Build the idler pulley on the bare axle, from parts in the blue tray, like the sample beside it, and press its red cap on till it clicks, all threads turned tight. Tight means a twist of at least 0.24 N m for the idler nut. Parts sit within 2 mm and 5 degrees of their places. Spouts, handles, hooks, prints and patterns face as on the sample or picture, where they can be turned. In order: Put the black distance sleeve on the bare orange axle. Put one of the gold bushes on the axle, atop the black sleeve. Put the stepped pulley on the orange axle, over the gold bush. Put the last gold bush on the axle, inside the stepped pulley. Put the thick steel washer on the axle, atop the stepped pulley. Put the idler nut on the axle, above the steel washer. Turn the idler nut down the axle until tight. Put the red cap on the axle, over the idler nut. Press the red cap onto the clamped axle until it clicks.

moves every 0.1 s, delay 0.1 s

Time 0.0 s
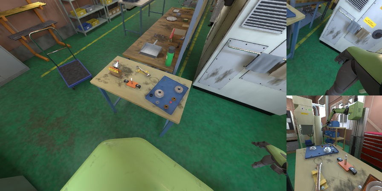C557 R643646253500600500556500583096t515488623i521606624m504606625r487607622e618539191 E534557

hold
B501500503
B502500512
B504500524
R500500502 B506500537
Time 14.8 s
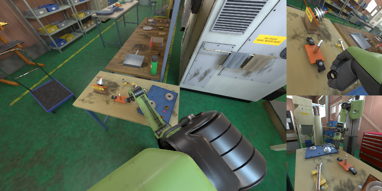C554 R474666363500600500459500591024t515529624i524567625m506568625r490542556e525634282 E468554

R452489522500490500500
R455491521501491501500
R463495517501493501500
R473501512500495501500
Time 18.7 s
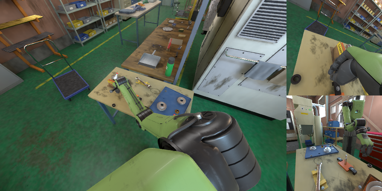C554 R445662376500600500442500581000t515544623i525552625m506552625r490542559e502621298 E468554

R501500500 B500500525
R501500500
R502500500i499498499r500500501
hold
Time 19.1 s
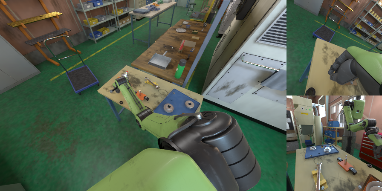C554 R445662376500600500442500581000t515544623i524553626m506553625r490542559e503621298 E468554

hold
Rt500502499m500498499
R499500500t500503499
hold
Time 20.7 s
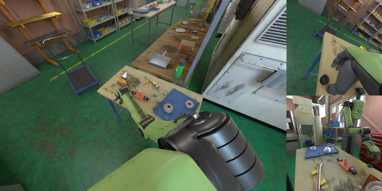C554 R447676367500600500439500579048t515515624i524578625m506578625r490540566e506627289 E468554

hold
R499506500
R499513500
R498518500
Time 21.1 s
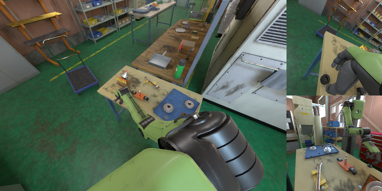C554 R447678367500600500439500579048t515515624i524578625m506578625r490540566e506627289 E468554

R498520500
R498519500
R498516500
R499511500
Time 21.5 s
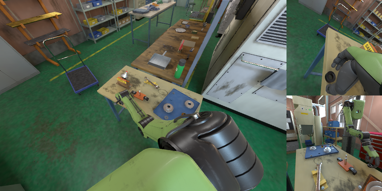C554 R446686367500600500439500579048t515515624i524578625m506578625r490540566e505626290 E468554

R500506500
R500503500
R500501500
hold
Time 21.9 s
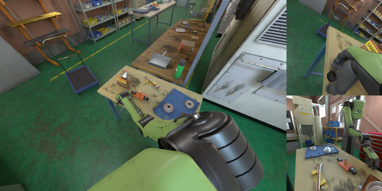C554 R446689367500600500439500579048t515515624i524578625m506578625r490540566e505626291 E468554

hold
Rt500506500i500495500m500495500
hold
Rt500505500i500495500m500495500
Rt500504500i500496500m500495500
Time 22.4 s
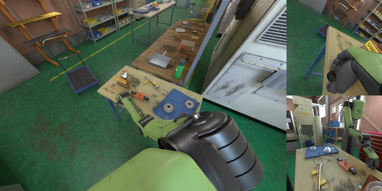C554 R446689367500600500439500579039t515520624i524574625m506574625r490540566e505626291 E468554

Rt500504500i500496500m500495500
Ri500496500m500495500
Rt500504500i500496500m500495500
Rt500504500i500496500m500495500
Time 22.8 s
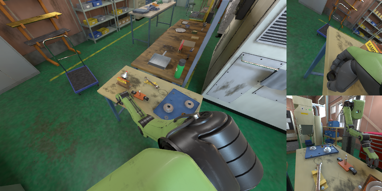C554 R446689367500600500439500579029t515524624i524569625m506568625r490540566e505626291 E468554

Rt500499500i500496500m500499500
Ri500496500
Ri500495500
Rt500503500i499500500m500499500
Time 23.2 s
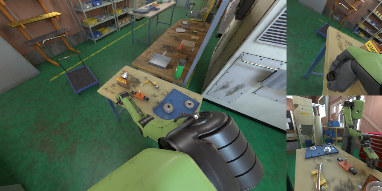C554 R446689367500600500439500579028t515523624i524564625m506566626r490540566e505626291 E468554

Rt501509499i499499500m500496499r500500499
Rt501511498i500498499r500500497
R500493500t501508499i500497499
R500482500t500508498i500496498m500495498r500500497
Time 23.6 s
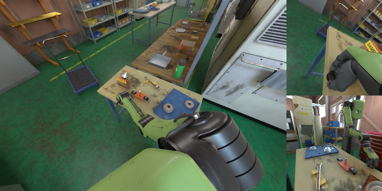C554 R446689367500600500439500579025t515525624i524565626m506566626r490540564e505626291 E468554

R500468500500499500500t500509498i499495499r500500497
R500458501
R499454505t501511498i499495499m499494498r500500497
R498456513500501500500t501512497i499494498
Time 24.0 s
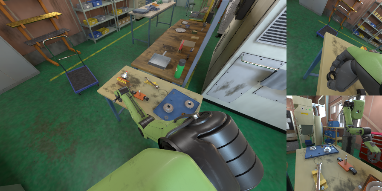C554 R446674367500600500438500579025t515525624i524564625m507565625r490540560e505627290 E468554

R498465520500502500500t501514497m500493498r500501497
R498479522500503500500
R499491518499503500500m500493497
Rr500501499
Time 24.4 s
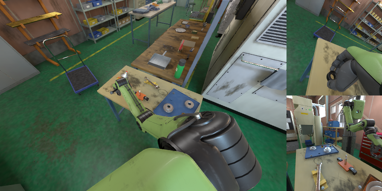C554 R445662375500600500441500581024t515526624i524564625m507565626r490541557e503623296 E468554

R500499502
Rt500509498i500496499m500495499r500501499
Rr500501499
Rm500495498r500501499 B500500495
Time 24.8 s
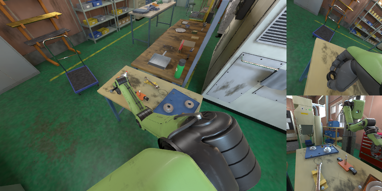C554 R445661376500600500442500581025t515525624i524564625m506565626r490542556e502621298 E468554

Ri499496499 B500500482
R501500500 B500500464
R502499500 B500500448
R503499500 B500500439
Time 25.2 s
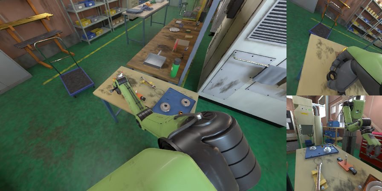C554 R446662376500600500442500581025t515525624i524564625m507565625r490543555e501621298 E468554

B500500437
R500500499500500500500 B500500442
B500500454
B500500471
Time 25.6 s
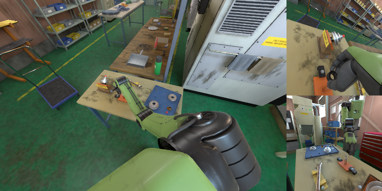C554 R446661376500600500442500581025t515525624i524564625m507565625r490543555e501621298 E468554

R498500500
R498500500
hold
hold
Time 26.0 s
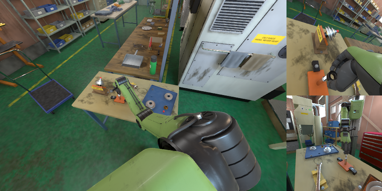C554 R445661376500600500442500581025t515525624i524564625m507565625r490543555e502621298 E468554

hold
hold
R497503500
R495508501500499500500
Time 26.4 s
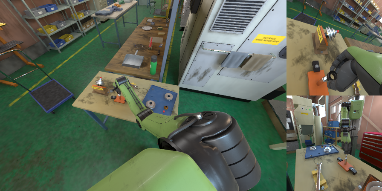C554 R445662376500600500442500581025t515525624i524564625m507565625r490543555e502621298 E468554

R495510501
R498511501
R500515500
R500520499
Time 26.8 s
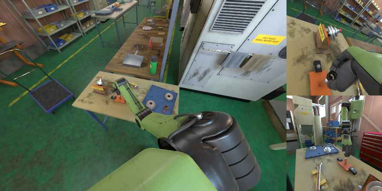C554 R444666377500600500441500581025t515525624i524564625m507565625r490543555e502620298 E468554

R500524499
R500525500
R500526500
R500525500
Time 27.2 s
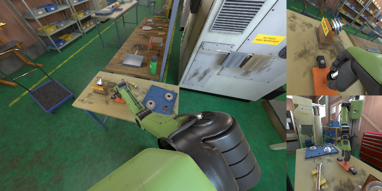C554 R444677377500600500441500581025t515525624i524564625m507565625r490543555e502620299 E468554

R501522500500501500500t500511497i499495498
R501518500t500509498i499496499
R500510500
hold
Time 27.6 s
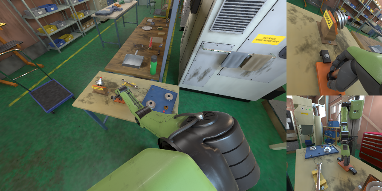C554 R444686377500600499442500581025t515525624i524565625m507566625r490543555e501619300 E468554

hold
Rt500507499i500497499m500496499
R500497500t500502500i500499500m500499500
R500487500t500499500i500501500m500501500
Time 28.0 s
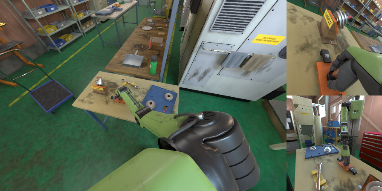C554 R444685377500600500442500581025t515525625i524565625m507566625r490543555e501619301 E468554

R500475499501499500500t500498500i500502500m500502500
R500463499t500497500i500503500m500503500
R502456499500500500500t500496500i500504500m500504500
R511462498499502500500t500491500i500512500m500511500r500498504
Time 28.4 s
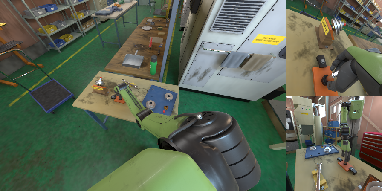C554 R444673377500600501441499581031t515522625i524567625m507569626r490543555e502621298 E468554

R523475495499505500500t500493500r500499505
R539489492500508500500r500500506
R550498489500511500500r500499506
R556504488499513500500
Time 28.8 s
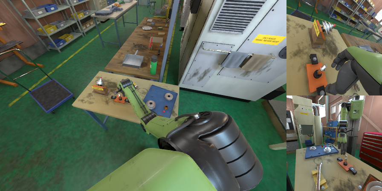C554 R456664374500600501448499586049t515515625i524578625m507579626r490542561e508625294 E468554

R556506488499514500500r500499503
R556507489500515500500
R555507489500515500500r500500501
R555506489500516500500
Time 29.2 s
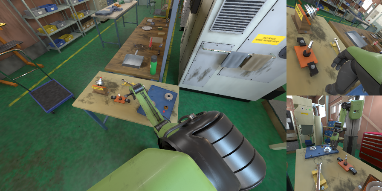C554 R480667369499600501468499595050t515514625i524579625m507579626r490540565e526632287 E468554

R556506489499516500500
R556506489499517499500
R556506489500518499500
R555506489500518500500
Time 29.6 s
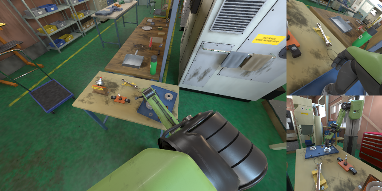C554 R503669364500600500492500600050t515514625i524579625m507579626r490540566e547633281 E468554

R555506489500519500500
R552505490500519500500
R549505490500519499500
R545504491499519499500
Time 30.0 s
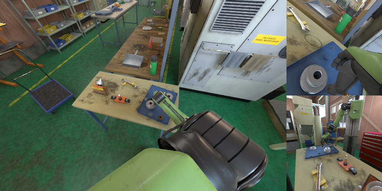C554 R526672359499600500520500598050t515514625i524579625m507579626r490540566e567628277 E468554

R541504492500520500500
R536504493500520500500
R532503494500519500500
R526502495500518499500
